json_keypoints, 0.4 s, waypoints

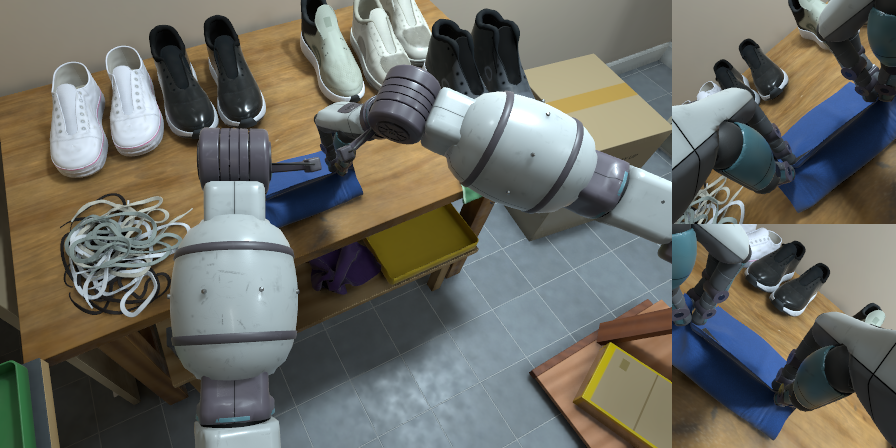R 821 -40 847, 2 0 -100, 98 17 2, 0, tips 19 48 155, 30 61 154, 5 63 155. L 821 120 848, 2 0 -100, -98 18 -2, 0, tips 21 -48 153, 30 -65 156, 6 -60 154. Base. Camera 310 220 1495, 50 -25 -83, -43 -90 1
{"right": {"points": [818.3, -40.3, 966.5, 811.3, -41.6, 846.3, 831.0, -38.2, 846.7], "thumb": [18.6, 48.4, 154.7], "index": [29.7, 61.1, 154.3], "middle": [5.1, 62.7, 154.7]}, "left": {"points": [817.7, 120.1, 968.1, 810.7, 121.8, 847.9, 830.4, 118.3, 848.4], "thumb": [21.0, -47.7, 153.4], "index": [29.7, -65.2, 155.7], "middle": [6.4, -60.2, 154.1]}, "base": [0.0, 0.0, 0.000]}

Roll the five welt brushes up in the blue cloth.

{"right": {"points": [834.6, -39.6, 950.1, 824.4, -41.1, 830.1, 844.1, -37.7, 830.0], "thumb": [22.8, 69.1, 148.2], "index": [29.1, 51.3, 150.3], "middle": [5.9, 56.9, 151.8]}, "left": {"points": [834.6, 120.5, 956.2, 824.1, 122.3, 836.3, 843.7, 118.7, 836.2], "thumb": [23.3, -63.8, 147.8], "index": [28.9, -51.3, 150.5], "middle": [6.6, -56.1, 151.9]}}
